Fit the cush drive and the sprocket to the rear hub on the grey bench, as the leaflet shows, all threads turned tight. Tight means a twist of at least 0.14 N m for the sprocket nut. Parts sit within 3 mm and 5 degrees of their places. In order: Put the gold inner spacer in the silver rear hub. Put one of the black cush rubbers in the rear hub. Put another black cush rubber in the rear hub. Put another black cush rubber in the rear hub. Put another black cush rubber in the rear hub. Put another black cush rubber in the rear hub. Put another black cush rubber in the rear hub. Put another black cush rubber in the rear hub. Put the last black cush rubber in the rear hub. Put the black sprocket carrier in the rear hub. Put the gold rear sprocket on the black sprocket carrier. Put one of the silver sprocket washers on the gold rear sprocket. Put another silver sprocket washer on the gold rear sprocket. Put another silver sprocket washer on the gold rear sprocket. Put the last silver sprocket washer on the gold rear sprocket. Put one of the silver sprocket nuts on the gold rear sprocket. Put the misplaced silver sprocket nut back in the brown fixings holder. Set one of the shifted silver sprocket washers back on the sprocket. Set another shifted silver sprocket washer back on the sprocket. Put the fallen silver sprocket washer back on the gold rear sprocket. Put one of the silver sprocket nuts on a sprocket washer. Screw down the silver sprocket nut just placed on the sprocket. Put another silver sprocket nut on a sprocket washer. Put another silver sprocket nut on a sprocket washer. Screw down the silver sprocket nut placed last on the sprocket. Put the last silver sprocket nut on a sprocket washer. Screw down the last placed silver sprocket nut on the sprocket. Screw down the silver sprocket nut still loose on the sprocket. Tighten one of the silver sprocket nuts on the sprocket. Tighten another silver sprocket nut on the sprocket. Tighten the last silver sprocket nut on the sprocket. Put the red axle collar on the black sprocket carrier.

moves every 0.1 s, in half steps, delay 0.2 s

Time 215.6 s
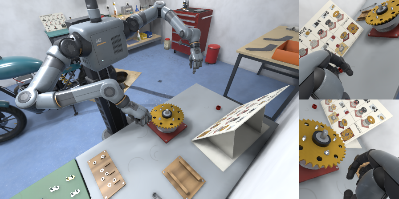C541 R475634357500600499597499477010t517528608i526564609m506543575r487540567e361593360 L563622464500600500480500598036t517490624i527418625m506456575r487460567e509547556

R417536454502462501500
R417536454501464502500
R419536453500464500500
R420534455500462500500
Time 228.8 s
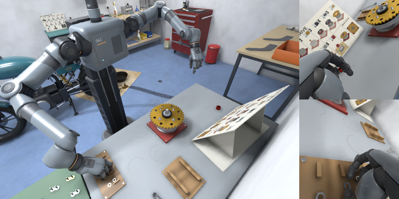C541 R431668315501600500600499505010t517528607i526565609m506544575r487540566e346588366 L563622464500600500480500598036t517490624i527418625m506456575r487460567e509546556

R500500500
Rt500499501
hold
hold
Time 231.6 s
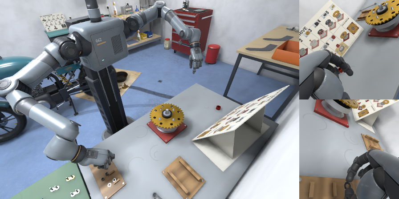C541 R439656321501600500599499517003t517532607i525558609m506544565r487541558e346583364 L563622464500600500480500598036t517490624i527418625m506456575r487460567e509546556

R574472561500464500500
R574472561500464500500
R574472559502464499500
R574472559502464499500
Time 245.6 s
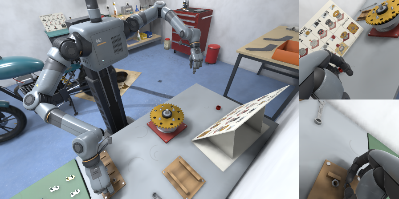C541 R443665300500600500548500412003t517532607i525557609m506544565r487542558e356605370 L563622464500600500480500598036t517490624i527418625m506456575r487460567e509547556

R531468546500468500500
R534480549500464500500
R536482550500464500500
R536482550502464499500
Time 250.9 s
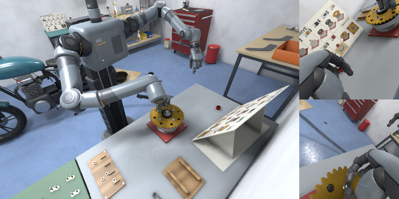C541 R504643390501600500539500592003t517532608i525557609m506545565r487542558e409597360 L563622464500600500480500598036t517490624i527418625m506456575r487460567e509546556

Rt500498500m500500505r500499505
Rm500500506r500498506
Rt500501500m500500506r500499505
Rm500500505r500500504
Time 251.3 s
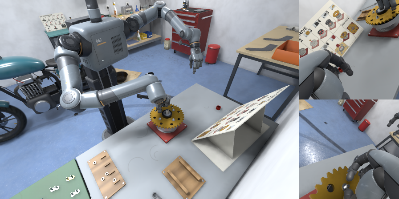C541 R504643390501600500539500592008t517529607i525562609m506544568r487541560e409597360 L563622464500600500480500598036t517490624i527418625m506456575r487460567e509546556

hold
hold
R500476500i500501500r500500501
R500450500
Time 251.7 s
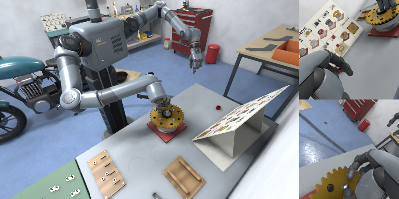C541 R504643390501600500539500592008t517529607i525563609m506544574r487540566e409597360 L563622464500600500480500598036t517490624i527418625m506456575r487460567e509546556

R495428497e500470484
R483422490e491466480
R459448470500496500500e468476480
R435486451501494502500e443488480
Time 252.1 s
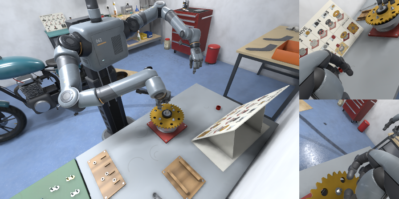C541 R503631389501600500539500592008t517529607i526564609m506544575r487540567e409591357 L563622464500600500480500598036t517490624i527418625m506456575r487460567e509546556

R424514441501494502500
R422526438502492499500
R422530440501492502500
R425530443501494502500
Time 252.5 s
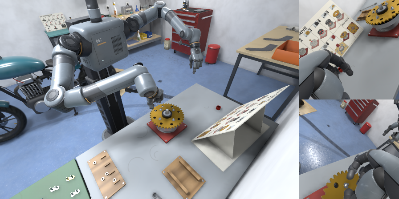C541 R492628380501600499536500593008t517529607i526564609m506544575r487540567e398590354 L563622464500600500480500598036t517490624i527418625m506456575r487460567e509547556

R425530443501494502500
R424532441501492502500
R422532440500492500500
R422530440498492501500
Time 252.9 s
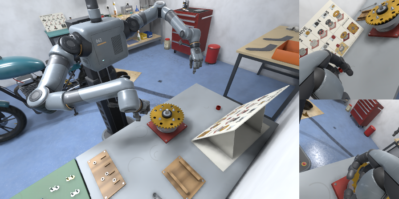C541 R475635367501600500531499595008t517529607i526564609m506544575r487540567e383589353 L563622464500600500480500598036t517490624i527418625m506456575r487460567e509547556

R424530439499494502500
R425530443501494502500e458482505
R425530443501492502500e462478504
R424530441500492500500
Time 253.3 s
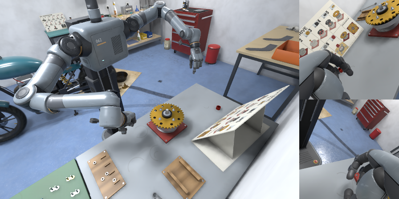C541 R458642354501600500525500597008t517529607i526564609m506544575r487540567e371586354 L563622464500600500480500598036t517490624i527418625m506456575r487460567e509547556

R424530439498494501500
R424530441499494502500
R424532441501492502500
R424532441501492502500
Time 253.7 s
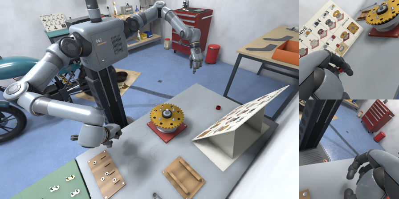C541 R441648341501600500520500598008t517529607i526564609m506544575r487540567e363583355 L563622464500600500480500598036t517490624i527418625m506456575r487460567e509547556

R432538448498494501500
R446548459498496501500
R467548476
R487538489
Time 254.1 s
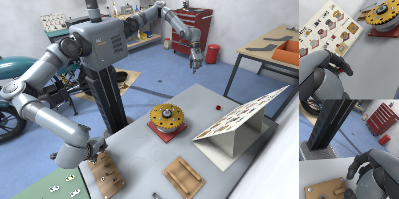C541 R425656329500600500515500599008t517529607i526564609m506544575r487540567e360583356 L563622464500600500480500598036t517490624i527418625m506456575r487460567e509547556

R499522498
hold
hold
R500498500500498500500
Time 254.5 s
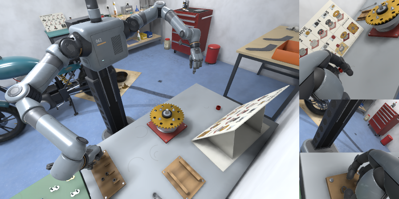C541 R420664325500600500514500599008t517529607i526564609m506544575r487540567e362586357 L563622464500600500480500598036t517490624i527418625m506456575r487460567e509547556

hold
hold
R502508499
R501516498500502500500
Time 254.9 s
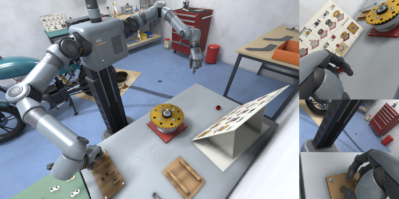C541 R420664325500600500513500599008t517529607i526564609m506544575r487540567e362586357 L563622464500600500480500598036t517490624i527418625m506456575r487460567e509547556

R501516498
R500514500
R500508500
hold
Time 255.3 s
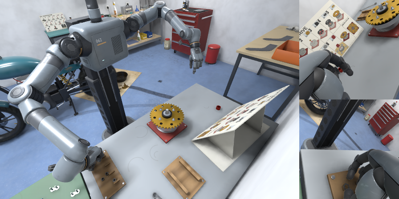C541 R421667325500600500514500599008t517529607i526564609m506544575r487540567e363588357 L563622464500600500480500598036t517490624i527418625m506456575r487460567e509547556

R500500500
hold
Rt500502500i500497500
Rt500504500i500495500
Rt500504500
Rt500503500i500495500
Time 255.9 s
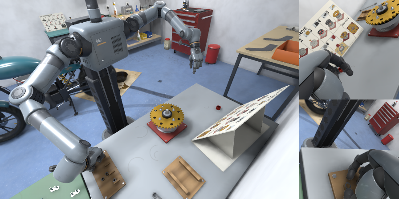C541 R421668325500600500514500599008t517530607i525564609m506544575r487540567e363588357 L563622464500600500480500598036t517490624i527418625m506456575r487460567e509547556

Rt500502500i500495500
Rt500502500i500495500
Rt500499499i500499499
Rt501502498i500498497m500500498r500500498
